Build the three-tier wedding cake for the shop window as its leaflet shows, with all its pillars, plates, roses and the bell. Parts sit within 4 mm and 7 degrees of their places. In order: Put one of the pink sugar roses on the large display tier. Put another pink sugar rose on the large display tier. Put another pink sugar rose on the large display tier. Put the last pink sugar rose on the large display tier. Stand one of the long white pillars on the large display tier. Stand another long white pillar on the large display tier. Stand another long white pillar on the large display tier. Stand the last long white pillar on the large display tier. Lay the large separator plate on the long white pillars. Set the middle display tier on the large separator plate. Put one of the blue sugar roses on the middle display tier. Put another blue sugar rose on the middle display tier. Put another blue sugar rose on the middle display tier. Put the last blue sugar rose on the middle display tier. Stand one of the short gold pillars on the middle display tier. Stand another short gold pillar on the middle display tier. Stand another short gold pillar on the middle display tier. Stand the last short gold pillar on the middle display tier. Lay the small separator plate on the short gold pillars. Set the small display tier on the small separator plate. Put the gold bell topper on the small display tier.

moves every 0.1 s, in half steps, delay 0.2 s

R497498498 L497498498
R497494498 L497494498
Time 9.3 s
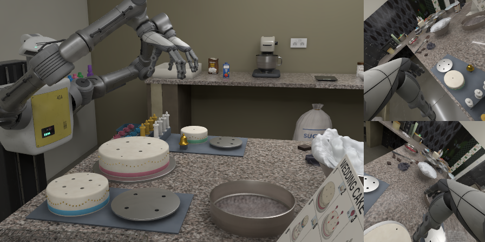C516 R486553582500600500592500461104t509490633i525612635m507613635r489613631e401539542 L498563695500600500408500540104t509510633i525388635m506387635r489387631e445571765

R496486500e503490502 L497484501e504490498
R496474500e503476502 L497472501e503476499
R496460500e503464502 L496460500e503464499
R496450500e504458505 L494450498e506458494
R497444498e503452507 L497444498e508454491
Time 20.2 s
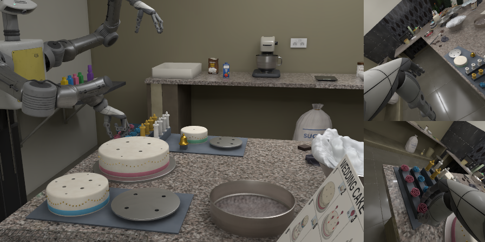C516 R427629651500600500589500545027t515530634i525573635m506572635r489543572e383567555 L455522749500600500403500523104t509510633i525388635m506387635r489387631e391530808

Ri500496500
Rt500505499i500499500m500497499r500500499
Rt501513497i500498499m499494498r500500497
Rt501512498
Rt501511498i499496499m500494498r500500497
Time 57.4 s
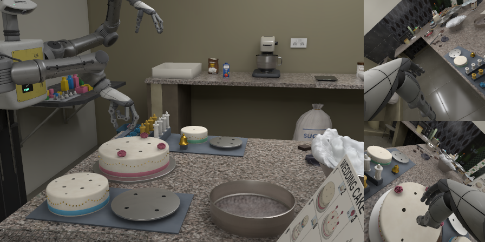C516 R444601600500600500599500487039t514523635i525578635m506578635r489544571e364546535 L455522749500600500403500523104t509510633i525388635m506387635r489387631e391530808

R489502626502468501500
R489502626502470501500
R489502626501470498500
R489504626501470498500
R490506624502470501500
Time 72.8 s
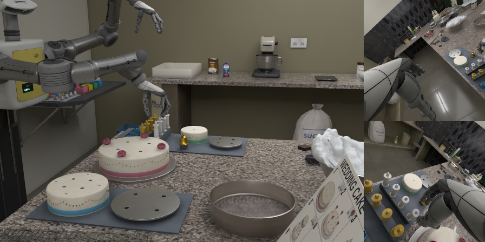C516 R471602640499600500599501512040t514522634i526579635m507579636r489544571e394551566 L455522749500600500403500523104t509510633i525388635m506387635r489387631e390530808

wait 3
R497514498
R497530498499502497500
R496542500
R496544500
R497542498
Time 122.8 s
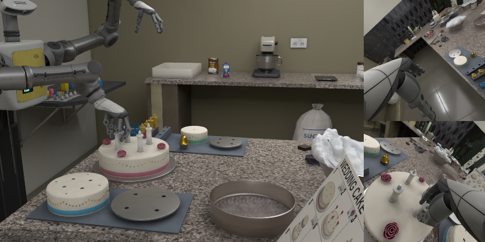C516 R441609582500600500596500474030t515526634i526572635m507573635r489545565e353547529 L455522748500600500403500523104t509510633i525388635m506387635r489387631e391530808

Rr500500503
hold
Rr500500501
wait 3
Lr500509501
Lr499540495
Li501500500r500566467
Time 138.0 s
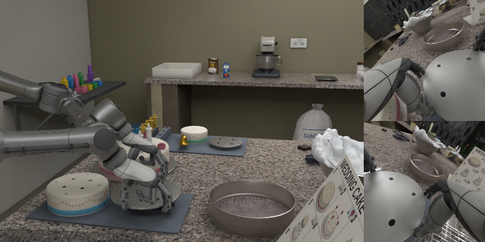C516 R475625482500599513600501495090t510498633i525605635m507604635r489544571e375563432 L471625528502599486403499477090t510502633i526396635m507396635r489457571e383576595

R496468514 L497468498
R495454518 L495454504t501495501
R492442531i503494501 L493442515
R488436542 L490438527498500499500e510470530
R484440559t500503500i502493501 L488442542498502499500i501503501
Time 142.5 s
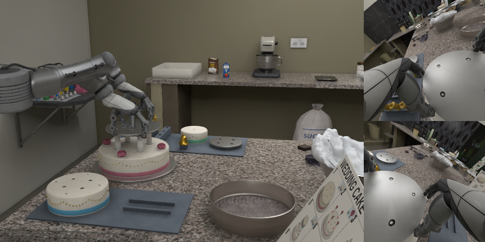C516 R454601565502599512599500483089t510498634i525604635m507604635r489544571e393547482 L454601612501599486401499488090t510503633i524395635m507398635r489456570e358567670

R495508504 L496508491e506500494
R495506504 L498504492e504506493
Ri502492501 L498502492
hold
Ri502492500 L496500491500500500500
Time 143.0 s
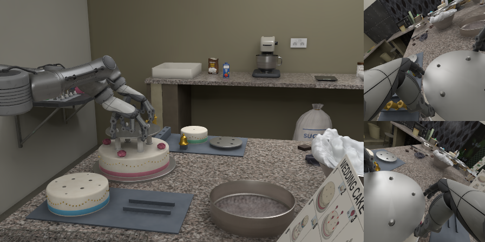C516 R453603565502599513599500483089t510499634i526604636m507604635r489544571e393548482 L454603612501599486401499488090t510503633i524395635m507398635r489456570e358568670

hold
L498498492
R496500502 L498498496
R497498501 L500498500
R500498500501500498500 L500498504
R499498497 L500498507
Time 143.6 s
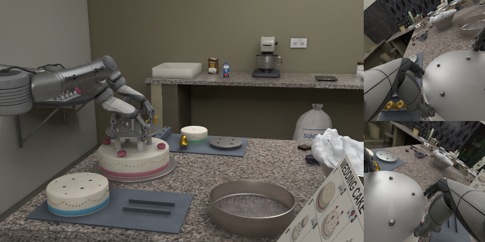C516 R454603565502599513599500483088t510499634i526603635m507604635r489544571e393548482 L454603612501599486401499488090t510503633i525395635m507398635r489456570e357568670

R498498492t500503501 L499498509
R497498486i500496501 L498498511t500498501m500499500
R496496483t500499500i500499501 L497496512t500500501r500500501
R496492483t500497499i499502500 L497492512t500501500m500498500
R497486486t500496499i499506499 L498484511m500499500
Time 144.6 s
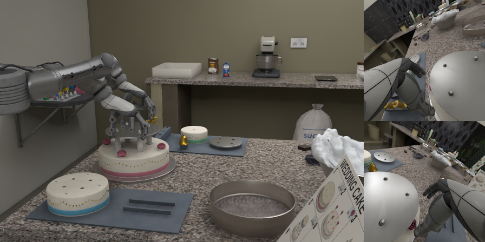C516 R454599561502599513599500483088t510499634i526603635m507604635r489544571e392545478 L455599617501599485401499488089t510502634i526396635m507397635r489456571e356565672

R498480499 L498480496
R498486499 L497484498
R497492498 L498490499
hold
hold
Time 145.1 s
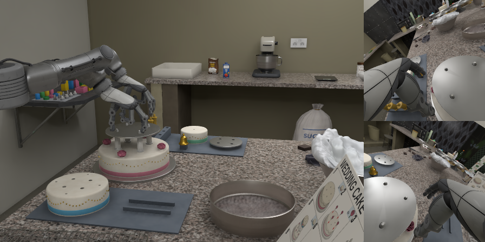C516 R454594561502599513599500483089t510498634i525604636m507604635r489544571e392543478 L455594617501599485401499488089t510502634i526396635m507397635r489456571e357562672

hold
hold
hold
R499500494 L496498495
R497500493 L497498493
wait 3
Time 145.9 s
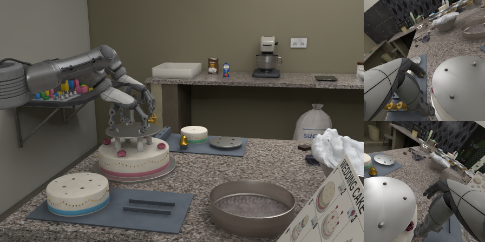C516 R454594561502599513599500483089t510498634i525604636m507604635r489544571e392543477 L455594616501599485401499488089t510502634i526396635m507397635r489456571e357563672

R493498488502502501500 L493494488
R486498477e497512479 L487488473500502500500
R474500455500504500500 L478480446500504500500e513496487
R463504436500504500500 L469478421498506499500e520494480
R452508415502506501500 L461480394498506499500
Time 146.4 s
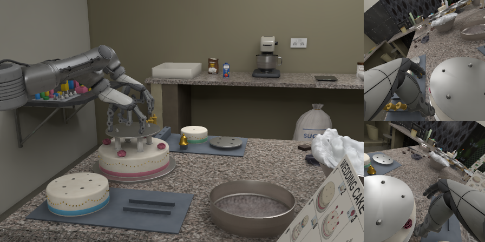C516 R451595556502599513598500482089t510498634i525604636m507604635r489544571e392544472 L453592611501599485401499489089t510502634i526396635m507397635r489456571e358562671

R441520399502508501500 L451488376500508500500
R436524388502508501500 L448496365499510502500
R434526384503508502500e457518389 L447502364499510502500
R435526383502508504500 L447506364499510502500
R434524384501508503500 L447512364497508501500
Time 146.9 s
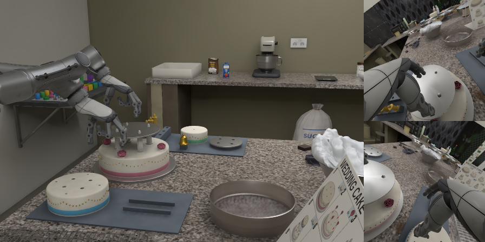C516 R438599531504599516597500475089t510498634i525604636m507604635r489544571e384545446 L441590580500599484400499496089t510502634i526396635m507397635r489456571e367564659

R435524385501508503500 L449528368497508501500e541528417
R437524391501508503500 L451546379497508501500e532530423
R442526401501508503500 L458562398500508500500e521542430
R449526416 L466570419500506500500e510550440
R463532439500504500500 L474570443497504501500e501548458
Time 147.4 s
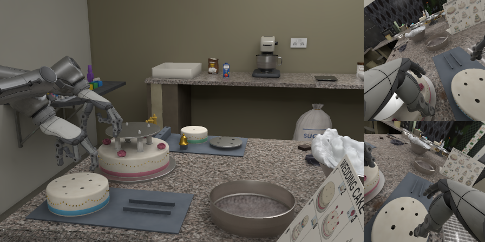C516 R422606502504598517595501469089t510498634i525604636m507604635r489544571e366546420 L430600547498599484400499503089t510502634i526396635m507397635r489456571e377572640

R475536461 L484562466497504501500
R486532481499502502500 L491544485
R492520490 L494528494
R495508497 L497512498
hold
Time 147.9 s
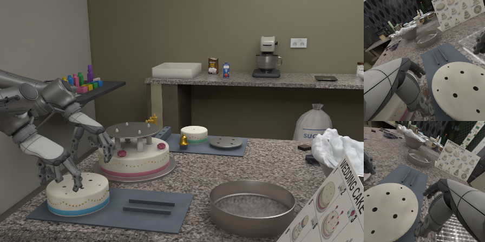C516 R417614492504598517594502467089t510498634i525604636m507604635r489544571e358547412 L426614538497599483400498506089t510502634i526396635m507397635r489456571e376581633

hold
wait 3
R498498503 L498498503
R498498506 L498498506
hold
hold
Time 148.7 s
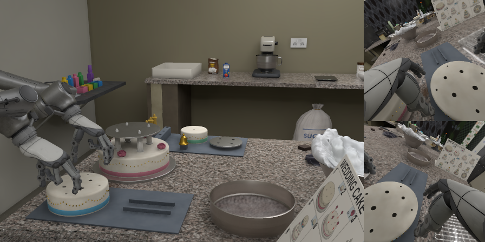C516 R416614492504599517594502466089t510498634i525604636m507604635r489544571e358547412 L426614538498599483400499506089t510502634i526396635m507397635r489456571e376581633

hold
R499512502 L498512503
R501526503 L498528503
R500536504 L498538503
R498536503 L498538503
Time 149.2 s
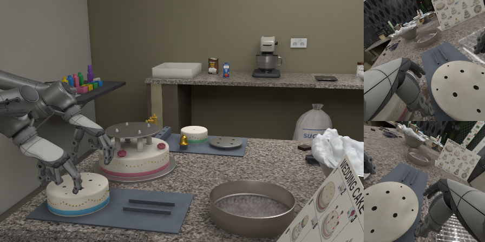C516 R417616492504599517594502466089t510498634i525604636m507604635r489544571e359549413 L426616539497598483400499506089t510502634i526396635m507397635r489456571e375583633

R497536501 L498536503
R497532501501500498500 L496532502
R497526501 L496528502
R496522502 L499522502
R498516503 L499518502
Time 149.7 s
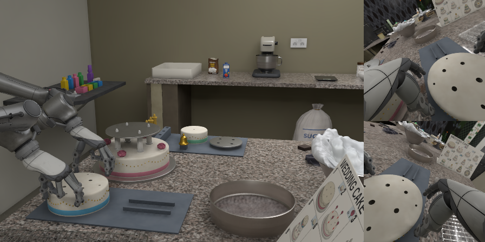C516 R417626492504598517594502467089t510498634i525604636m507604635r489544571e359554413 L426626539497599483400498506089t510502634i526396635m507397635r489456571e373588633

R498512503 L499512502
R498506503 L497506501
R498500506 L497500498
R501498510 L495498492e505496492
R502498515 L494498487e508494488
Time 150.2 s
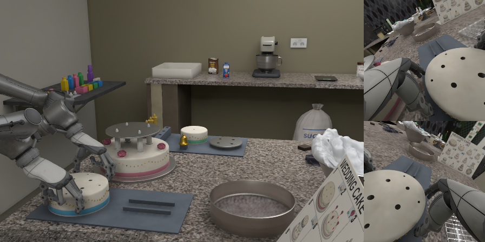C516 R417629493504598517594502467089t510498634i525604636m507604635r489544571e359556414 L426630539497598483400499506089t510502634i526396635m507397635r489456571e372590633

R501498517 L494498487
R501498517 L496498488
R500498514 L496498491
R501496513 L494498491
R500496512t500502500i502498500
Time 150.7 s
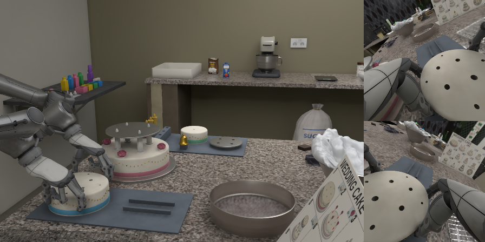C516 R418629495504598517594502467090t510497634i525604636m507604635r489544571e362558416 L426630536498599483400499506090t510502633i525396635m507397635r489456571e373590630

Ri502497500 L494496494
R499494509t501503500i502496500 L494494494t500498501i502502501
R499490509t501504501i503495501 L494490494
R499482509 L494484494
R499476509i503494501 L496478495i502503501
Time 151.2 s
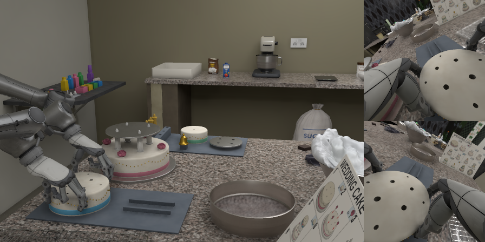C516 R418629496504598517594502467092t510496633i524606634m507604635r489544571e362557416 L426629535497599483400499507091t510503634i524394635m507397635r489456571e373589630

R499472509t501505501 L496474495t500496501m500502500
R497470508i503493501 L494472494t500491501i501505501m500504500r500500498
R497470508i503492502 L494470494t500486501i501507501m500506500r500500497
R498472511t501506501 L496472495t500485501i501508501m500505500r500500497
R498478511i503491502 L496478495t500488501r500500497
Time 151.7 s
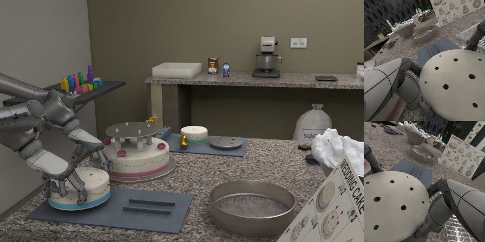C516 R418624496504598517594502466092t510497634i525607635m507604635r489544571e362554416 L426624535498599483400499506088t510502634i524394635m507400635r489456570e375587630

R498484511 L496484495t500492501i501507501m500501500r500500497
Rt501506501i503490502 Lt500494501i501506501m500498500r500500497
Ri503489502 Lt500496500i501505501m500497500r500499497
R496494510i502488501 Lt500497500i501504501m500497500
Rt501507501 Lt500497500m500498500r500499500
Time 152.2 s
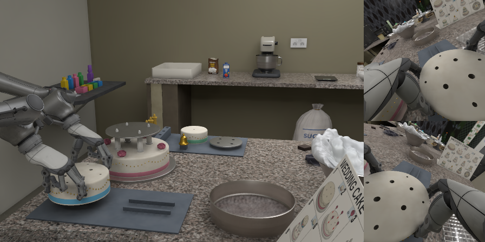C516 R418621496504598517594502466092t510497634i526606635m507604635r489544571e362553416 L426621535497599483400499507088t510502634i524394635m507401635r489456565e375586630

R498494511i502488501 L496494495t500497500i502503500m500498500r500500502
R499490513 L497490498t500497501r500501503
R501486517t501508501i502488502 L499486502i502502500r500501503
R503476525i502487502 L502476511t500497501r500501503
R507466533500500500500t501509501 L505466518
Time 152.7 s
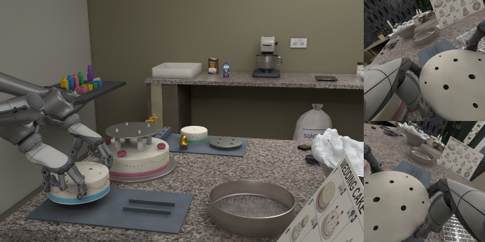C516 R418620496504598517594502466091t510497634i526605635m507604635r489544571e362552416 L426620536498599483400499506091t510504633i524395635m507399635r489456567e375585631

R511452542 L512452526e506468520
R514444549i502486502 L515446533r500500501e506462525
R514440552501500498500 L515440536498500499500e504460527
R514440552t501509501 L515440536500502500500
R516440553i501485501 L515438536
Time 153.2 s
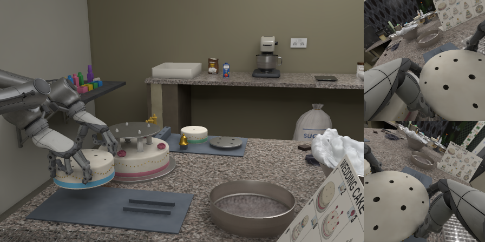C516 R422609505505599517594502465091t510497633i526605635m507604635r489544571e369549423 L430610544498598483400499507092t510504633i524395635m507399635r489457569e376578638

R516438553502500501500t501510501 L517438537
R516438553i501485501 L517438537498500499500r500500499
R515438555501502498500 L516440538
R517442556t502511502i501485502 L515444540500502500500t500495501
R517446558i501485502 L518446542
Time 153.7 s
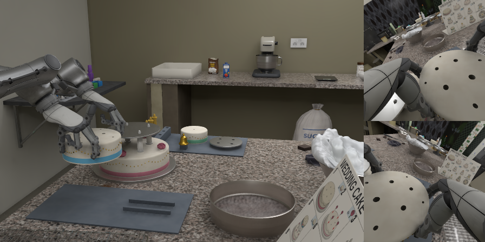C516 R426595516504598517593502464091t510497633i526604635m507604635r489544571e376543433 L435595555497598483400499508092t510505633i524395635m507399635r489457569e375568646

R520454562 L520454546
R522460566501502498500 L523462550i502503501
R523470572t502511501 L524472556498502499500t500495501m500501500
R524478574t502512501 L525478558i502504501r500499499
R524484574501500498500 L526484559500502500500t500494501e485484528
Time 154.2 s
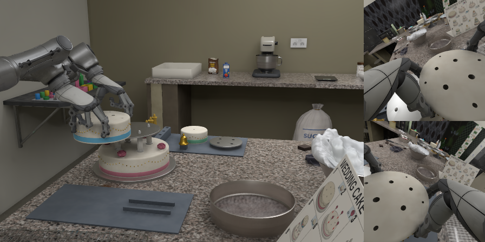C516 R432585530505598517593502462090t510498634i525604636m507604635r489544571e384538447 L441585569497598483401498510092t510504634i524394635m507399635r489457568e372562654

R524486574501502498500 L527486558500502500500t500492501i502505501m500501500r500499498e488482523
R525488573i502485501 L526488557t500492501r500500497
R525488573501502498500 L525490558501502498500t500492501r500500497
R525488573 L526490557t500494501
R524490574 L526490557498502499500t500495501i502504501
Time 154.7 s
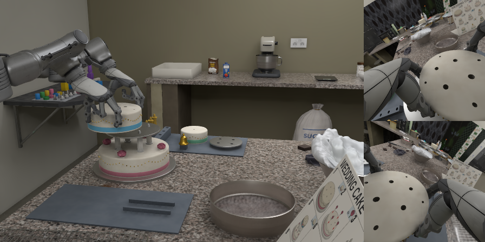C516 R439583547505599516592502460089t510498634i526603635m507604635r489544571e390537465 L449583586496599483401498512090t510503634i524394635m507400635r489456565e367558662

R525490573503500499500 L526490557498502499500m500499500r500500501
R523492572503502499500t502512502 L527492555t500496501r500500502
R521498563i501486501 L523500546501502498500t500495501
R516508553502500497500 L519510538t500493501i502505501m500501500
R510516540502500497500 L511516524t501490501i502506501m500502500r500500499
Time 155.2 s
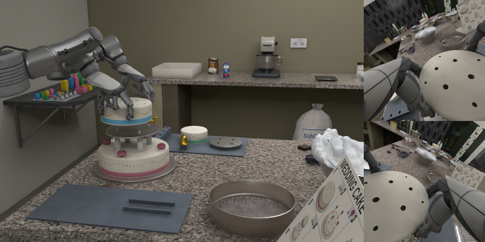C516 R446582564505599516591503458089t510498634i526603635m507604635r489544571e392536483 L456582603496598483401498514092t510504634i524394635m507399635r489456566e363557666

R506518528 L507518512t500489501i502507501m500503500r500499497
R503514518 L501514503t500491501m500502500
R500508512 L498508496t500493501i502506501m500499500r500499498
L498502492t500495501i502505501
Rt502511501 Lm500498500r500501501
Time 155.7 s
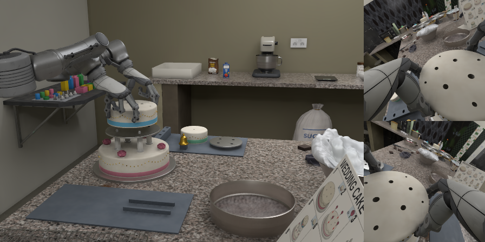C516 R448587570505599516591502458088t510499634i526603635m507604635r489544571e392538490 L459587609496599483401498514089t510503634i524394635m507402635r489455563e362559667

Lt500496501i502504501m500498500r500501502
L495496490t500496500r500501503
Ri501486501 L495496490500502500500r500501503
R497498505501500498500 L496500488498502499500t500493501i502505501m500501500
R495502504501502498500 L497504486498504499500t500494501
